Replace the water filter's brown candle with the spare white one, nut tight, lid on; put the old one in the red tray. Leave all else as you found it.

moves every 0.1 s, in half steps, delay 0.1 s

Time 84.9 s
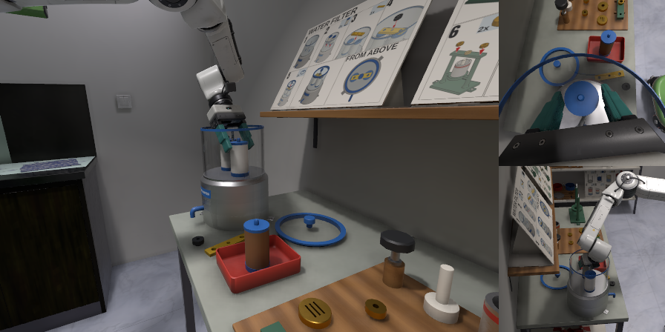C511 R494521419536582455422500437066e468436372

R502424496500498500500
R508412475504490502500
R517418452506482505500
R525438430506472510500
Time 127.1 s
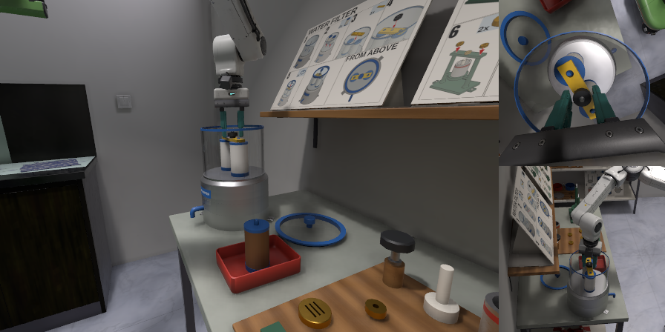C511 R488515430500600500402500478037e467424358

R500500500500398500500
R500500500500394500500
R500500500500394500500
R498498499500392500500
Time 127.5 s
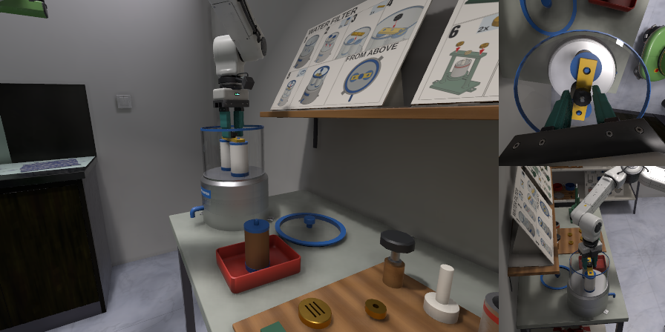C511 R488516430500600500444500417037e467427356

R498498499500392500500
R501500498500394500500
R500500500500394500500
R500500500500392500500
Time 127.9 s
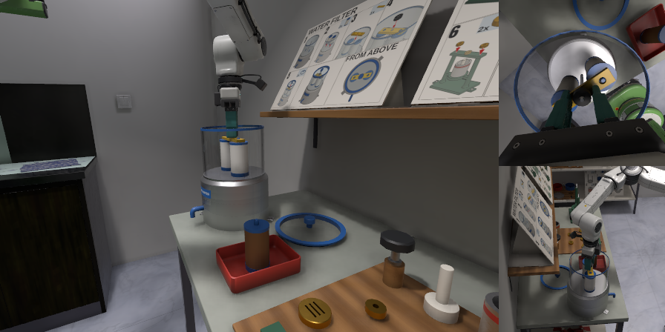C511 R488516430500600500517500401037e468430355

R500498500500392500500
R500498500500394500500
R500500500500394500500
R498500499502394501500
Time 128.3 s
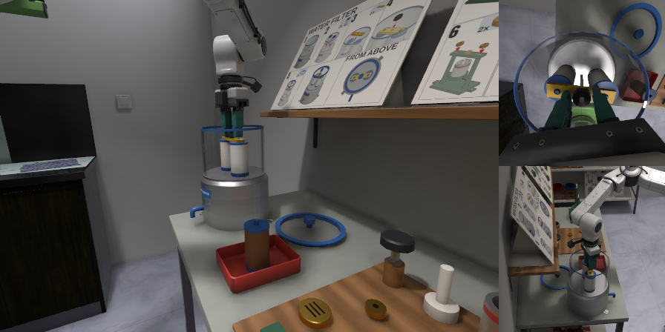C511 R488515430500600500581500441037e468433354

R500500500502392501500
R500498500500392500500
R500500500500394500500
R498500499500394500500
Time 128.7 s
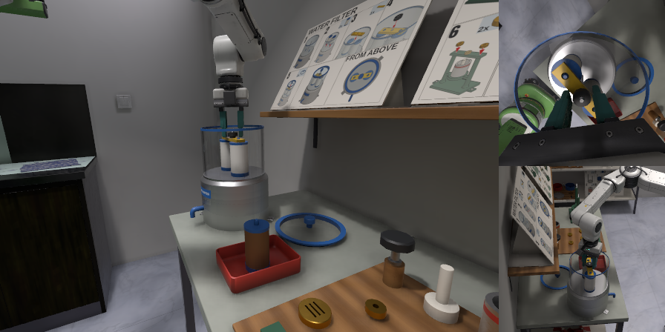C511 R488515430500600500599500514037e468435353

R500500500500394500500
R500498500500392500500
R500500500500392500500
R500500500500394500500
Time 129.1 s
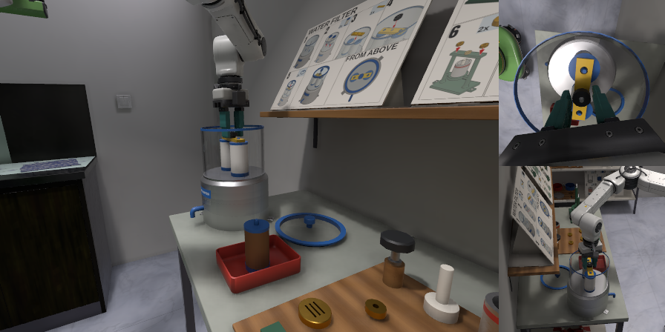C511 R488516430500600500561500579037e468437353

R500500500500394500500
R500498500500392500500
R498498499500392500500
R498500499500400500500
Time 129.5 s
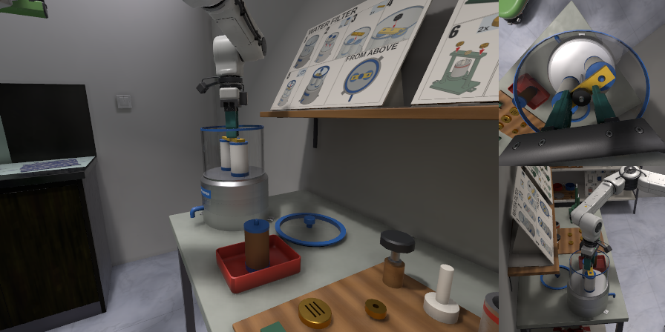C511 R488515430500600500488500599037e469439352

R500500500500436500500
hold
R500498500500496500500
R498498499500500500463
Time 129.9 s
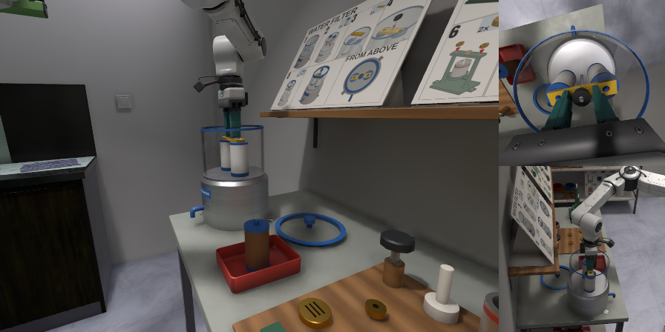C511 R488516430500600500461500592037e469439352

hold
R500500500
hold
hold
hold
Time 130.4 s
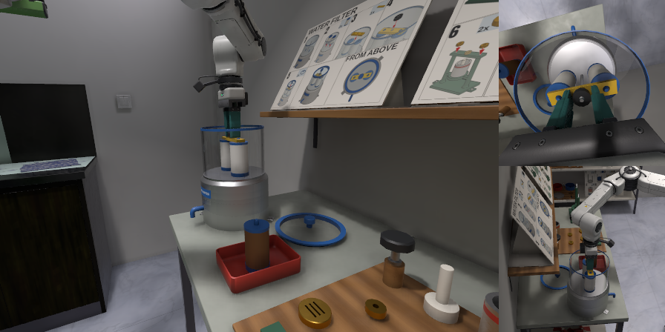C511 R488516430500600500461500592030e469439352

hold
hold
R500498500500540500500
R500498500500582500500
R500498500500600500500
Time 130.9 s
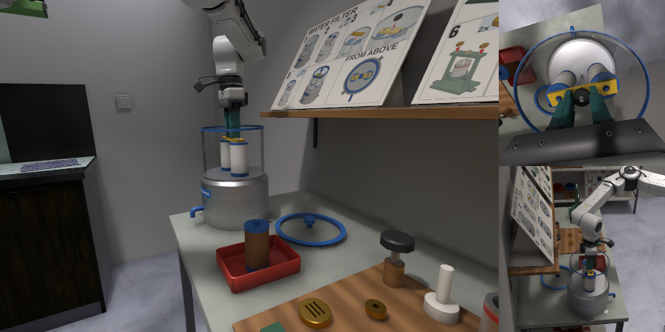C511 R488516430500600500479500598029e469439352

R500498500500600500500
R500498500500600500500
R500498500500602500500
R500498500500602500500
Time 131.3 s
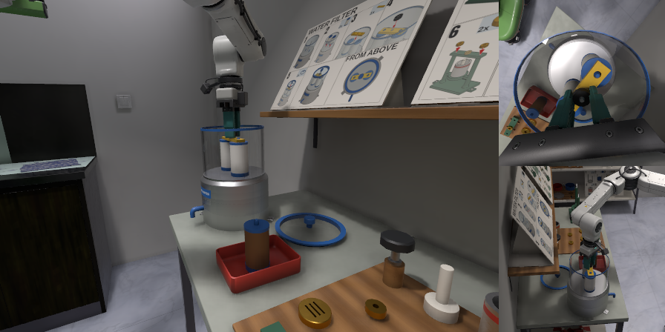C511 R488516430500600500549500587029e468437352

R500498500500602500500
R500498500500600500500
R500498500500600500500
R500498500500602500500
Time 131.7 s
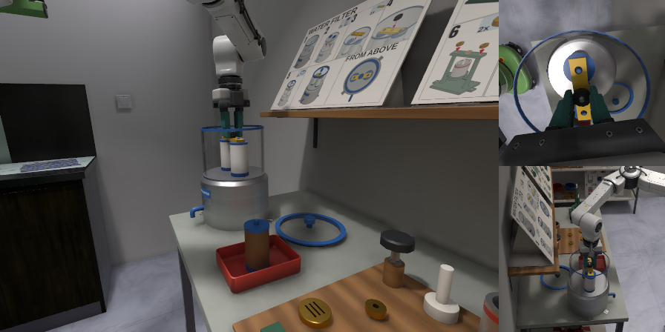C511 R488516430500600500594500533029e468436353

R500498500500602500500
R500498500500602500500
R500498500500602500500
R500498500500600500500
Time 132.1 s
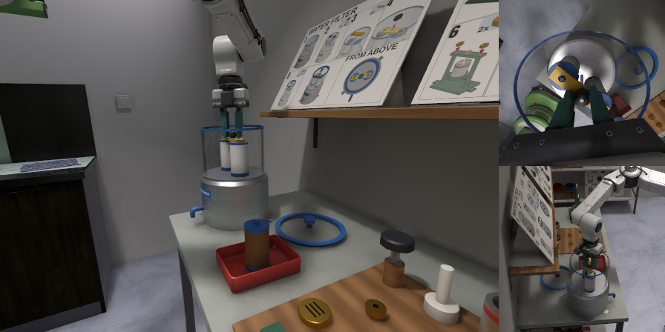C511 R488516430500600500592500461029e468434353

R500498500500598500500
R500498500500584500500
R500498500500570500500
R500498500500562500500
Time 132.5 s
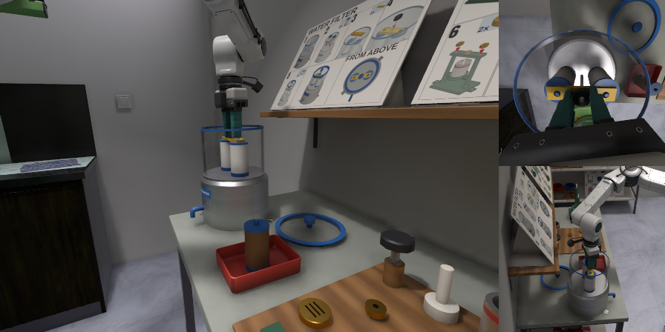C511 R488516430500600500550500414029e468432354

R500498500500560500500
R500498500500558500500
R500498500500558500500
R500498500500560500500
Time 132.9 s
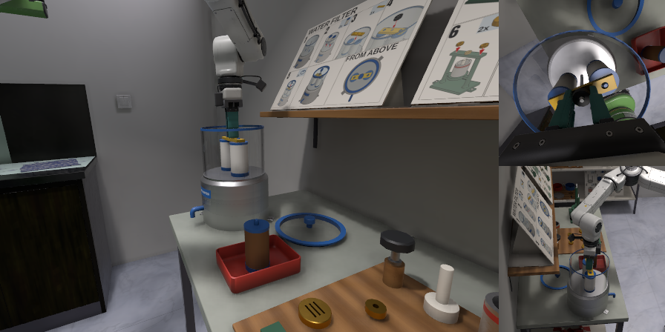C511 R488516430500600500510500401029e468431355

R500498500500560500500
R500498500500560500500
R500498500500560500500
R500498500500560500500
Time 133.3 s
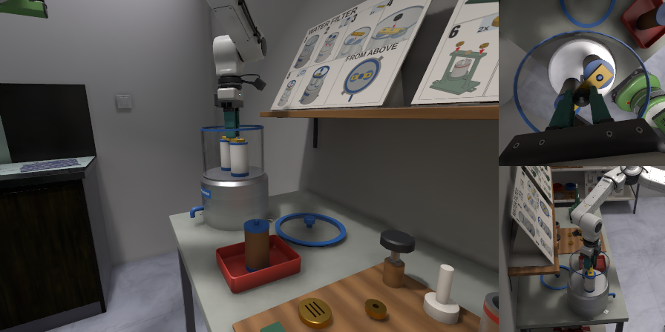C511 R488516430500600500469500405029e468429355

R500498500500558500500
R500498500500546500500
R499498502500532500500
R500500500500494500500
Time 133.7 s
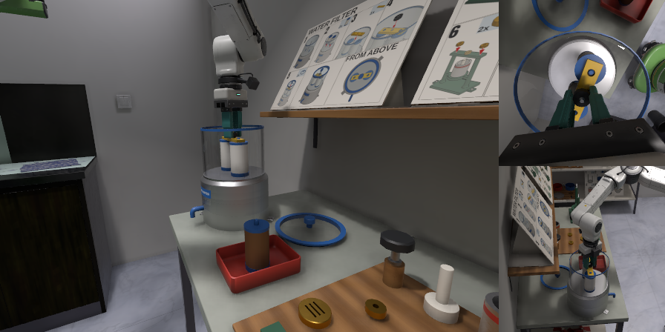C511 R488516430500600500439500421029e468428356

hold
hold
hold
hold
R500500500500500500514
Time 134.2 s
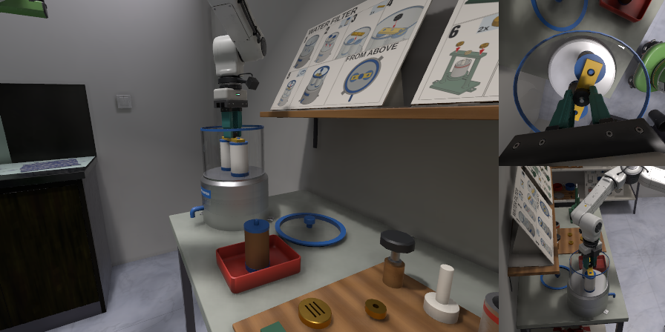C511 R488516430500600500442500418028e468428356

hold
hold
hold
hold
hold
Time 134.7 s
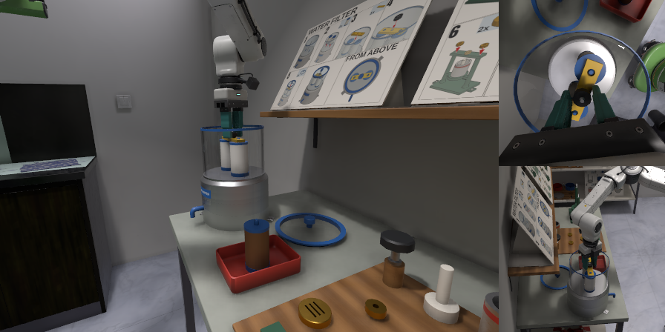C511 R488516430500600500442500418042e468428356

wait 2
R500488500
R501474498
R503452495501498498500
R509440486499496497500
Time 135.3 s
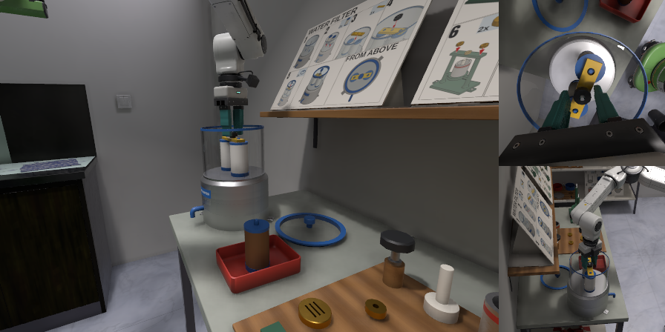C511 R488512430500600500442500418042e467425354

R528442465495488491500
R547456440493480488500
R562470423491474482500
R569482418490470480500
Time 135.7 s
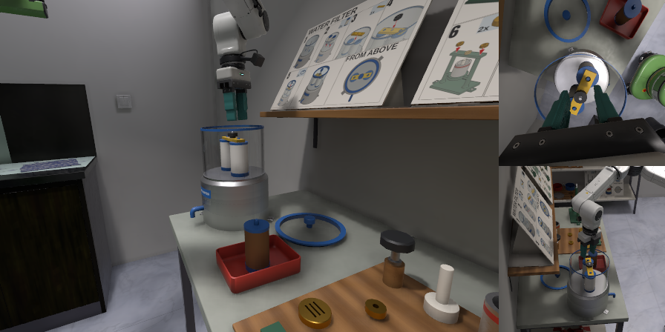C511 R495502421507600497451501413042e464417347

R570502421491468478500
R570520425492466476505
R568542438493466474500
R566560447493464474509
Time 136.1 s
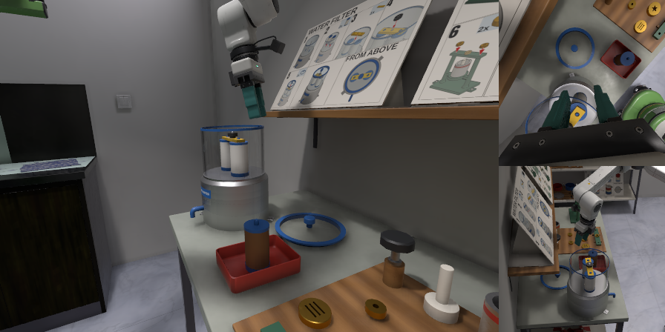C511 R510503405525597495473502404042e463417338

R560576460495464473500
R552586470498464472504
R545594482502464472500
R538598490505462471500
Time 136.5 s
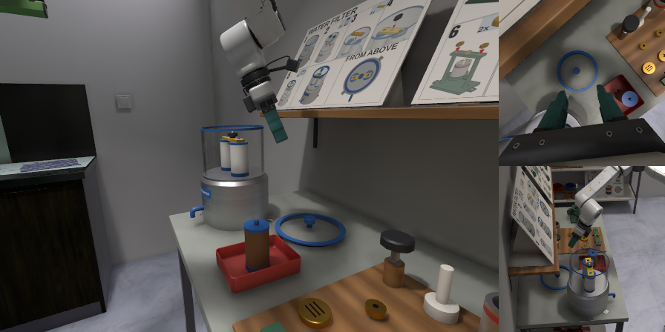C511 R522520397543590501499501400052e464426333

R530600497506462470500
R523600507508462470500
R519602511510460471500
R516600512510460471500
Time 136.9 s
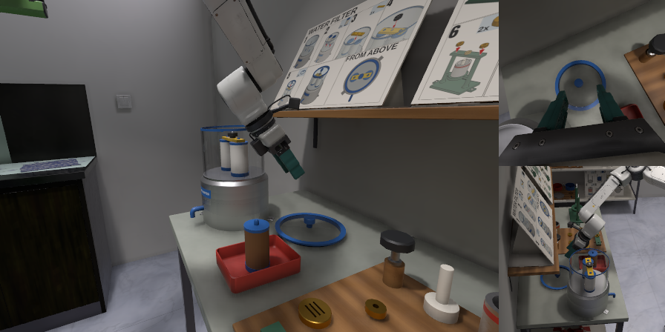C511 R529540397558579518527502404052e464443330

R513592511510464474500e476626462
R511580510509470478500e465626458
R509558504506480483500
R505536504503488488500
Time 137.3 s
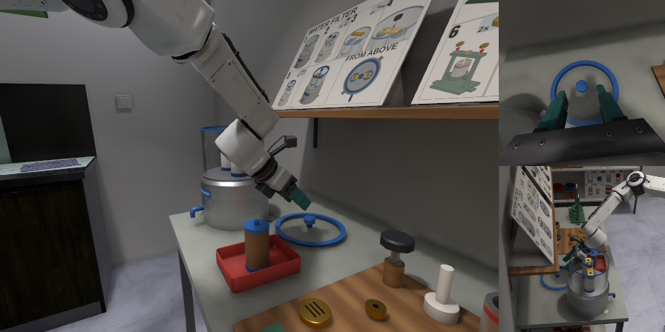C511 R531559399564567537550501413052e459466324

R503514504504494493500
hold
hold
hold
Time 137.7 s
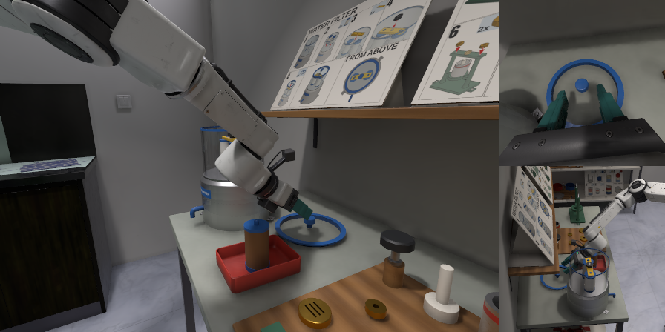C511 R532562399565564541553500415052e458470323

hold
R505504504e501508507
R512512508500500500497e500516513
R520522514e501524525
R527528518e504528538
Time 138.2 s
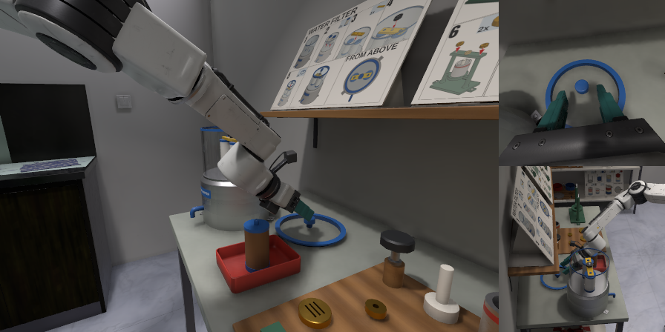C511 R534564400565564541553500415052e458472326

R532532522e506530547
R530532521e507526550
R523524516500500500500e503520539
R514516511e502512528
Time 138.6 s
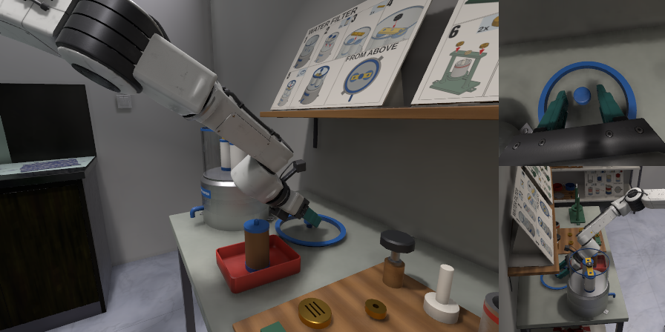C511 R540570405565564541553500415052e459478335

Re502506514
R501502503
R501500498500500500497
R501500498500500500460
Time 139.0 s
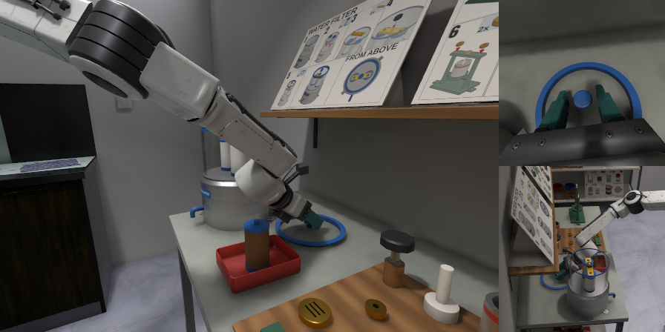C511 R541572405565564541553500415046e460478337

R500498500500500500460
R500498500500500500463
hold
hold
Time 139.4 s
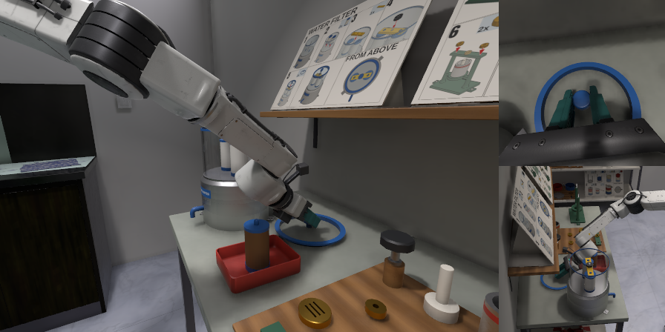C511 R541572405565564541553500415029e460478337

hold
R500486500
R498472499
R496448494
R490426493
R484408483500498500500
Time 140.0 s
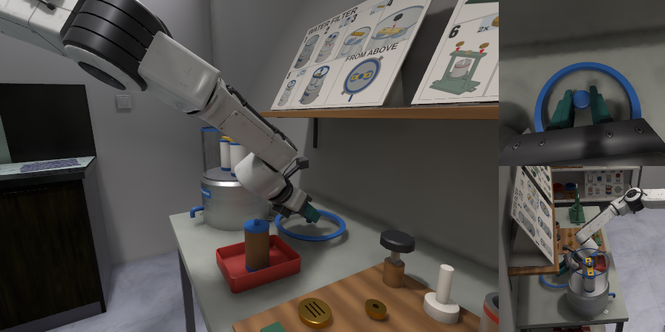C511 R541564405565564541553500415029e460472331

R474402476500496500500
R468400469500494500500e494414435
R467400468502494501500
R465400467
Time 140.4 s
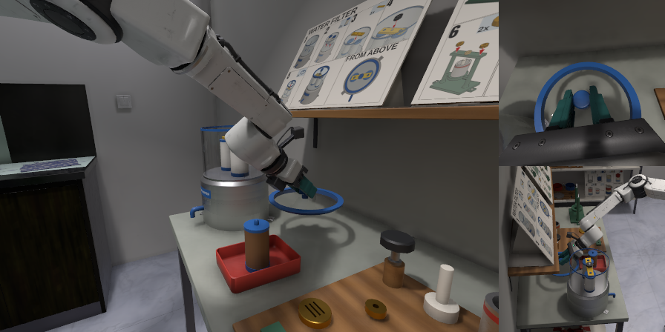C511 R535544400564564543556500417029e458456317

R465400467499496502500
R467398468500494500500e480398459
R467398468500494500500
R464400469500494500500
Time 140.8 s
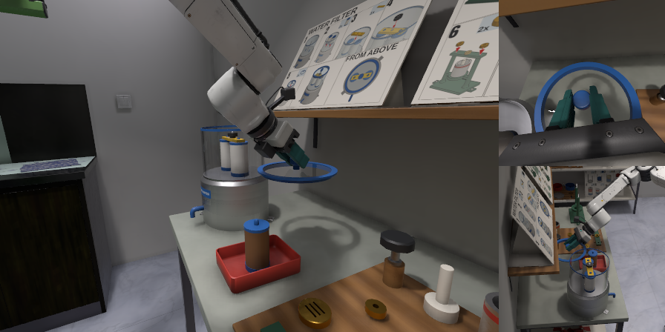C511 R528523393563564544558500419029e453437307

R461400474e465394476
R457402488e465402485
R451406505502498501500
R446426534
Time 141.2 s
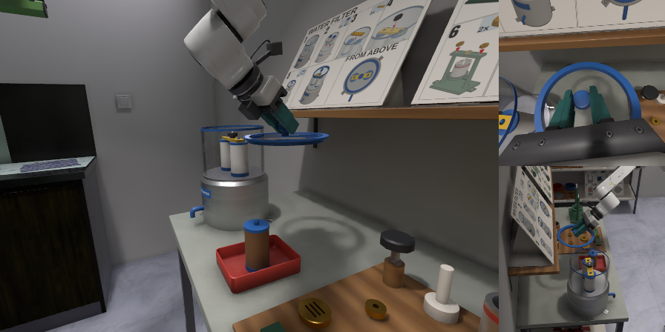C511 R519503389562564546560500420029e446418303

R442452559500496500500e497484505
R443476581500496500500e519512520
R442490592500496500500e533526532
R442498596500496500500e542532543
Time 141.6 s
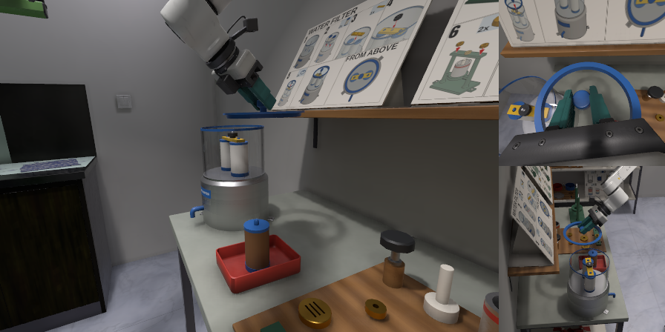C511 R508494402560564547562500421029e448418306

R444498597500496500500e544530555
R444498597502496501500e544526564
R445500594e543524568
R453510577500496500500e536530562
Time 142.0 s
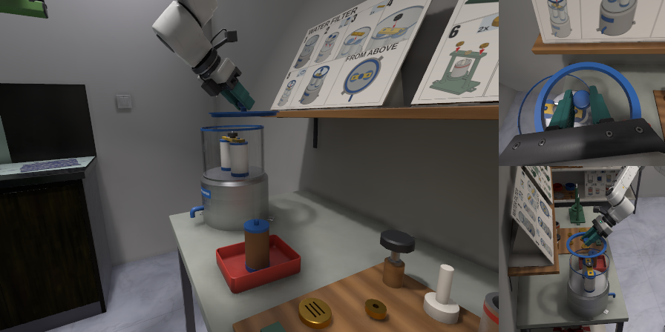C511 R496494422559565549564501423029e458424319

R466520557e527530549
R481526531e517528528
R492524512e509522513
R497514501e504514506
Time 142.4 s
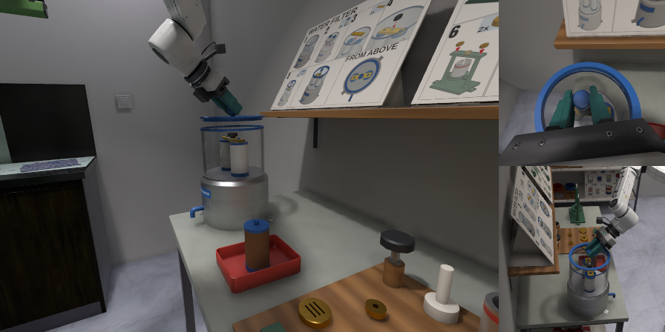C511 R490499432558565550565500424029e462430326

hold
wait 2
R500500500
R500502500
R500506500
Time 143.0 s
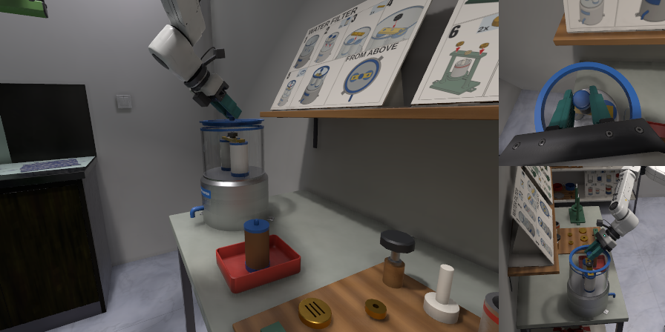C511 R490500432558565550565500424029e462430326

R500508500
R500508500
R500508500
R500508500
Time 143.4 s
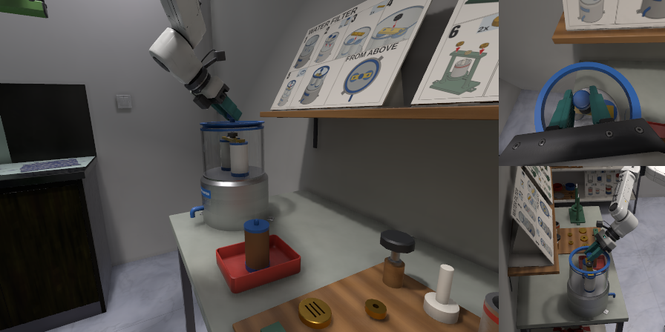C511 R490502432558565550565500424029e462432326

R500508500
R498508499
hold
hold
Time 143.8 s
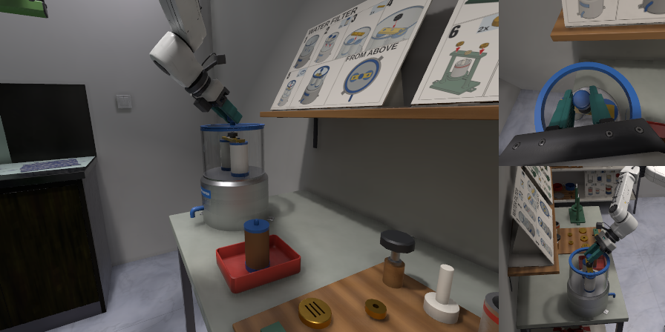C511 R490504432558564550565500424029e463434326

hold
R500500500500500500520
hold
hold
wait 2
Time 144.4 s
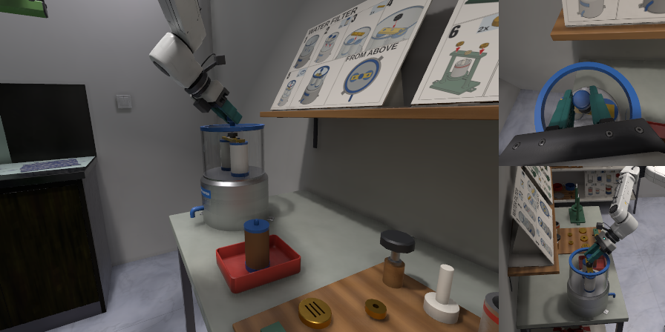C511 R490504432558564550565500424038e463434326

hold
hold
hold
R494494495
R487486489500500500511
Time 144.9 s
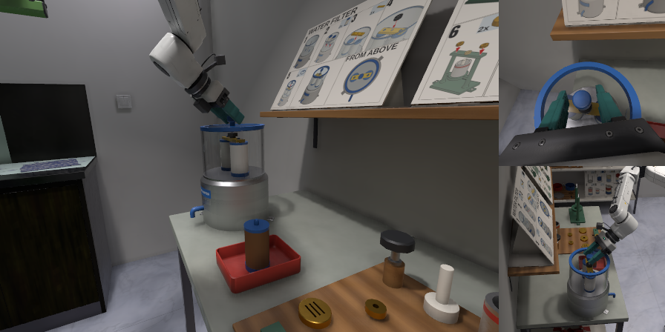C511 R490503432558564550565500424049e462434326

R477472480e489474481
R469462472500500500522e484464474
R459454465e478458467
R457450461500500500534e474456463
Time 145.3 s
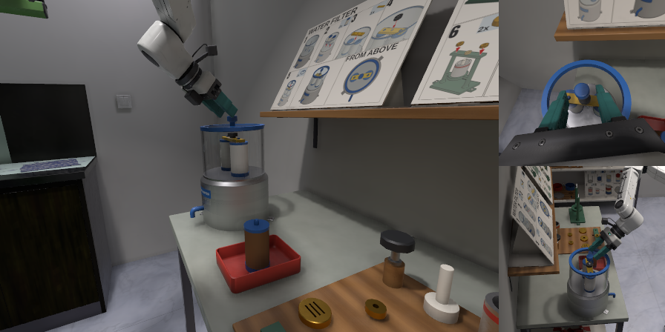C511 R484496426558564550565500424054e459427321

R453448459e470454461
R455448460500500500528e467454462
R458452464e467454466
R462458468500500500513
